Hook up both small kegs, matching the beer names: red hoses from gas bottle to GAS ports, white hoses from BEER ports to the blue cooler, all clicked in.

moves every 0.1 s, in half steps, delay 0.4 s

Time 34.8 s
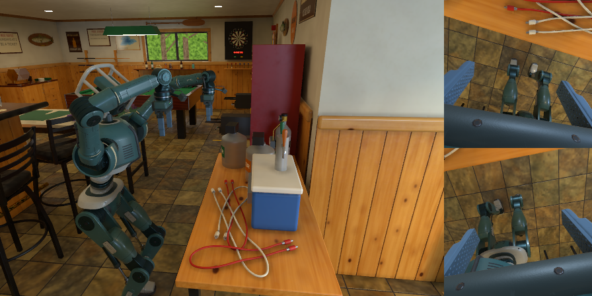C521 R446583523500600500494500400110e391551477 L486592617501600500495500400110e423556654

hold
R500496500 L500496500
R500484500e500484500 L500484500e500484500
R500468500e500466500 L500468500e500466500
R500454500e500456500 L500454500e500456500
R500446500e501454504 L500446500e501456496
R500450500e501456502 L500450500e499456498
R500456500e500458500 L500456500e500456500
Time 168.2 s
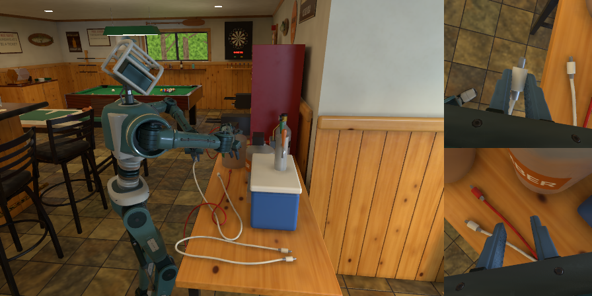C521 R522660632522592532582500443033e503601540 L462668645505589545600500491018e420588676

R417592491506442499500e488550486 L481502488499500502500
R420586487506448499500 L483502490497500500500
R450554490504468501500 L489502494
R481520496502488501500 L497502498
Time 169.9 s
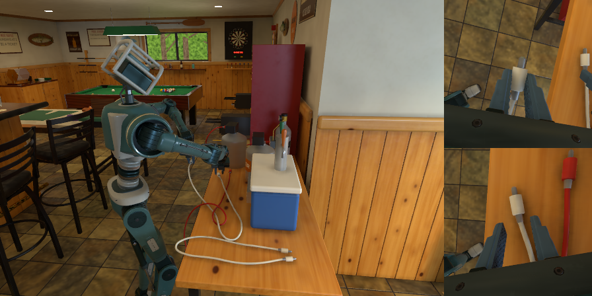C521 R497693645492590544599501517033e489620552 L455670641504590543600500491018e418590677

R500502503501500498467
hold
hold
hold
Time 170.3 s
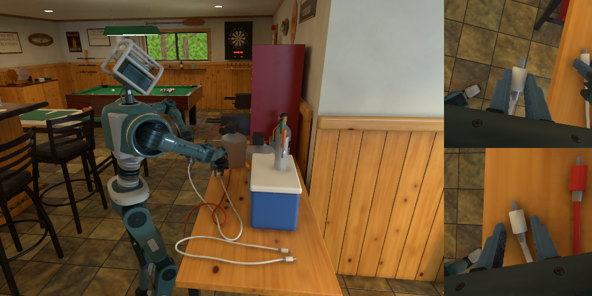C521 R496700652493590544599501514033e481622560 L455670641504590543600500491018e418590677

R501494498
R506468492500504500500
R512436484500508500500
R530420473502524501500e567458450
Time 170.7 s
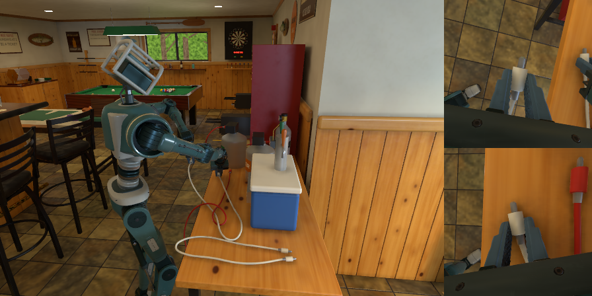C521 R496700652494589544599500514018e481623561 L455670641504590543600500491018e418590677

R550416467502540501500
R558422459502554501500
R559432452503562502500
R552444441503566500500
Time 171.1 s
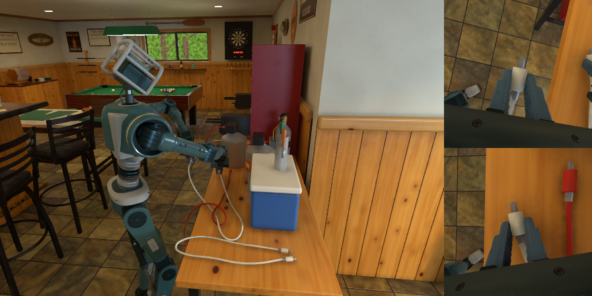C521 R497694650496589545599500511017e487620556 L455670641504590543600500491018e418590677

R542452434502566501500 L502498501
R532462427500564500500 L516494515502504501500
R526468422500564500500e520484457 L533490530503506500500
R521474418499566502500e516486459 L540488537503506500500
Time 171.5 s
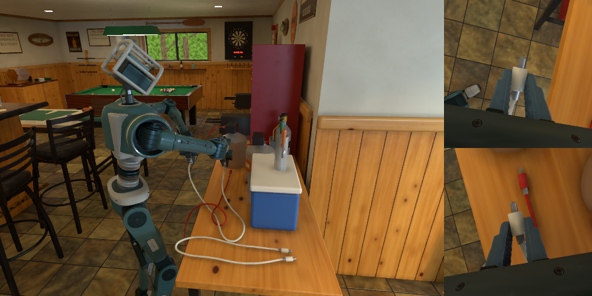C521 R509677642512588545597500475017e499611544 L455670641504590543600500491018e418590677

R515478414499566502500 L541488538503506500500
R507486408499566502500 L541488538504508498500
R499492404498566503500 L540488537504508498500
R489502397499566504500 L541488536503508500500e503486500
